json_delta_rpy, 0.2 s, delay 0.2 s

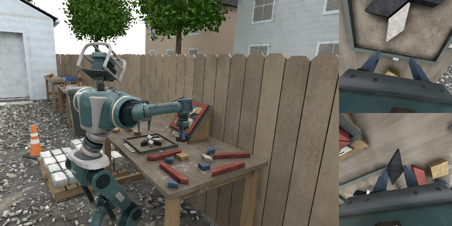R 516 -235 94, 0 -1 -100, -43 -90 1, 40. L 460 110 78, 0 0 -100, -96 30 -1, 76. Base. Camera -683 -1189 623, 72 65 -23, 68 -74 3

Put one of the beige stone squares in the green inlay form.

{"right": {"position": {"x": -20.7, "y": 53.1, "z": -0.1}, "rotation": {"roll": -0.4, "pitch": -0.1, "yaw": -6.6}, "grip": 0.31}, "left": {"position": {"x": 4.3, "y": 45.6, "z": -0.7}, "rotation": {"roll": 0.4, "pitch": 0.4, "yaw": -1.2}}}
